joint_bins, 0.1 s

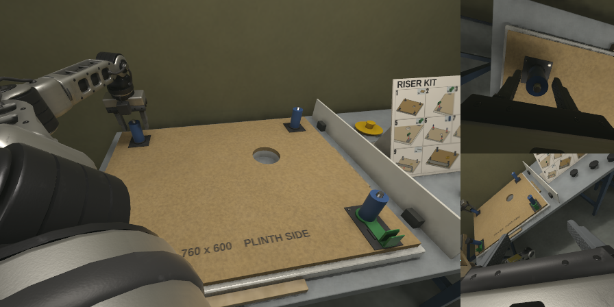R joints 91 108 -50 134 -45 66 0, 297 -258 1137, 52 62 -58, 63 -74 -22, 110. L joints 126 100 -122 57 -100 82 19, 249 749 865, 7 13 -99, 86 -51 0, 59. Torso joints 347. Base. Head 50 38. Camera 96 66 1233, 51 60 -62, 77 -64 0

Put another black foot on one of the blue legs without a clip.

128 128 128 128 128 128 128 255 128 129 133 130 125 132 128 138 128 128 128 128 128 128
